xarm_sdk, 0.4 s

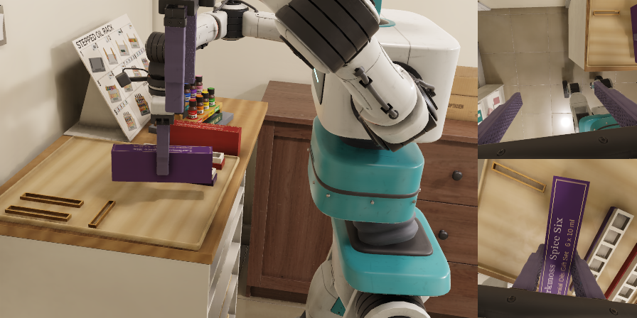R 448 -102 83, 0 0 -100, 11 -99 0, 41. L 370 239 368, 0 0 -100, 0 -100 0, 128. Base. Camera 267 1065 631, 1 -91 -41, -100 -4 6
right.set_servo_cartesian([448.0, -102.3, 83.1, -179.8, 0.0, 6.5])
right.set_gripper_position(274)
left.set_servo_cartesian([369.7, 238.6, 368.2, 179.9, 0.0, 0.1])
left.set_gripper_position(850)
base.move(0.0, 0.0, 0.0)

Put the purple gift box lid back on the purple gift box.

right.set_servo_cartesian([452.7, -123.7, 90.3, -179.7, -0.1, -7.0])
right.set_gripper_position(188)
left.set_servo_cartesian([369.7, 238.7, 368.0, 180.0, 0.0, 0.1])
